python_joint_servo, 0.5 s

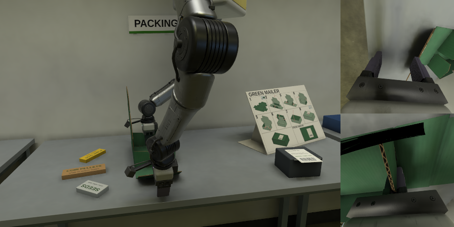R joints 17 10 -62 59 23 -61 10, 349 -80 825, -1 -1 -100, 63 -78 0, 4. L joints -35 34 -30 88 28 -20 59, 85 265 837, 25 -31 -92, 57 -72 40, 68. Torso joints 679. Base. Camera -283 891 1245, 45 -86 -24, -89 -46 -3
right.servo_j([0.300, 0.179, -1.086, 1.029, 0.404, -1.060, 0.172])
right.gripper.move(0.004)
left.servo_j([-0.606, 0.587, -0.517, 1.536, 0.487, -0.347, 1.025])
left.gripper.move(0.068)
torso.move(0.679)
base.move(0.000, 0.000, 0.000)

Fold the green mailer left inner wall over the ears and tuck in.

right.servo_j([0.295, 0.174, -1.086, 1.020, 0.406, -1.046, 0.172])
right.gripper.move(0.000)
left.servo_j([-0.614, 0.482, -0.427, 1.702, 0.289, -0.682, 1.115])
left.gripper.move(0.070)
